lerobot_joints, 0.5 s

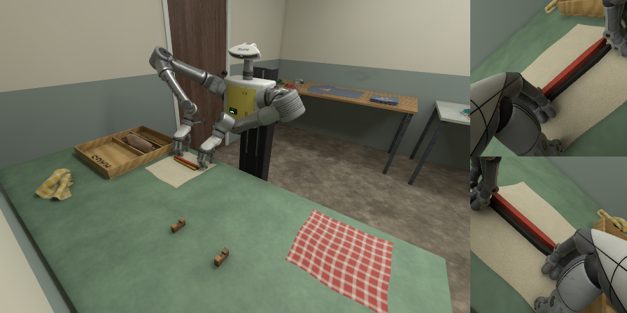R joints 113 45 -117 122 -126 52 -71, 528 -84 836, 0 0 -100, 99 14 0, 34, tips 14 25 134, 25 75 135, 7 76 135, -12 75 132. L joints 92 56 -110 138 34 -69 112, 532 99 836, 0 0 -100, -99 13 0, 33, tips 15 -26 134, 25 -75 135, 7 -76 135, -12 -75 131. Torso joints 603. Base. Camera 1196 766 1410, -70 -52 -50, -61 79 3
{"right_j1.pos": 113.5, "right_j2.pos": 45.0, "right_j3.pos": -116.6, "right_j4.pos": 121.8, "right_j5.pos": -126.5, "right_j6.pos": 52.5, "right_j7.pos": -70.6, "right_grip.pos": 33, "right_thumb_x.pos": 14.3, "right_thumb_y.pos": 24.9, "right_thumb_z.pos": 134.2, "right_index_x.pos": 24.8, "right_index_y.pos": 75.5, "right_index_z.pos": 135.2, "right_middle_x.pos": 6.6, "right_middle_y.pos": 75.6, "right_middle_z.pos": 135.2, "right_ring_x.pos": -11.7, "right_ring_y.pos": 75.2, "right_ring_z.pos": 131.5, "left_j1.pos": 92.1, "left_j2.pos": 56.4, "left_j3.pos": -109.6, "left_j4.pos": 138.3, "left_j5.pos": 33.6, "left_j6.pos": -68.5, "left_j7.pos": 112.4, "left_grip.pos": 32, "left_thumb_x.pos": 14.6, "left_thumb_y.pos": -26.1, "left_thumb_z.pos": 133.8, "left_index_x.pos": 24.7, "left_index_y.pos": -74.5, "left_index_z.pos": 135.4, "left_middle_x.pos": 6.5, "left_middle_y.pos": -75.6, "left_middle_z.pos": 134.9, "left_ring_x.pos": -11.5, "left_ring_y.pos": -75.2, "left_ring_z.pos": 131.0, "t1.pos": 603.3, "forward.pos": 0.0, "left.pos": 0.0, "turn_left.pos": 0.0}

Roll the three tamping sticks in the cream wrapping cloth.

{"right_j1.pos": 113.1, "right_j2.pos": 44.8, "right_j3.pos": -116.7, "right_j4.pos": 121.2, "right_j5.pos": -126.8, "right_j6.pos": 52.3, "right_j7.pos": -70.6, "right_grip.pos": 0, "right_thumb_x.pos": 18.3, "right_thumb_y.pos": 57.7, "right_thumb_z.pos": 124.2, "right_index_x.pos": 23.0, "right_index_y.pos": 56.4, "right_index_z.pos": 130.6, "right_middle_x.pos": 6.6, "right_middle_y.pos": 63.3, "right_middle_z.pos": 131.9, "right_ring_x.pos": -11.7, "right_ring_y.pos": 68.6, "right_ring_z.pos": 131.5, "left_j1.pos": 92.0, "left_j2.pos": 56.1, "left_j3.pos": -109.5, "left_j4.pos": 137.6, "left_j5.pos": 33.8, "left_j6.pos": -68.1, "left_j7.pos": 112.0, "left_grip.pos": 0, "left_thumb_x.pos": 17.4, "left_thumb_y.pos": -53.4, "left_thumb_z.pos": 126.6, "left_index_x.pos": 22.9, "left_index_y.pos": -58.8, "left_index_z.pos": 131.7, "left_middle_x.pos": 6.6, "left_middle_y.pos": -66.1, "left_middle_z.pos": 133.0, "left_ring_x.pos": -11.5, "left_ring_y.pos": -67.1, "left_ring_z.pos": 131.0, "t1.pos": 602.9, "forward.pos": -0.1, "left.pos": 0.1, "turn_left.pos": 0.0}
